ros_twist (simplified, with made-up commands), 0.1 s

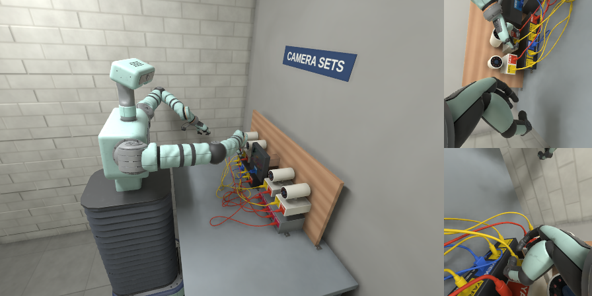R 594 106 131, 38 1 -93, -4 100 -1, 9, tips 18 25 90, 16 53 92, 5 38 53. L 409 305 193, 20 44 -88, -91 42 0, 11, tips 14 -23 90, 14 -57 91, 6 -36 62. Base. Camera 174 -907 779, 25 84 -48, 96 -26 5

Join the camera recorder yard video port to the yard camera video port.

right_twist: {linear: {x: -0.162, y: -0.085, z: 0.061}, angular: {x: -0.01, y: -0.03, z: -0.05}}
right_gripper: {position: 0.012}
right_thumb: {thumb_x: -0.001, thumb_y: 0.010, thumb_z: -0.002}
right_index: {index_x: 0.000, index_y: 0.000, index_z: 0.000}
right_middle: {middle_x: 0.000, middle_y: 0.000, middle_z: 0.000}
left_twist: {linear: {x: -0.005, y: -0.003, z: 0.003}, angular: {x: 0.00, y: 0.00, z: 0.00}}
left_gripper: {position: 0.012}
left_thumb: {thumb_x: 0.000, thumb_y: 0.000, thumb_z: 0.000}
left_index: {index_x: 0.000, index_y: 0.000, index_z: 0.000}
left_middle: {middle_x: 0.000, middle_y: 0.000, middle_z: 0.000}
cmd_vel: {linear: {x: 0.000, y: 0.000}, angular: {z: 0.00}}
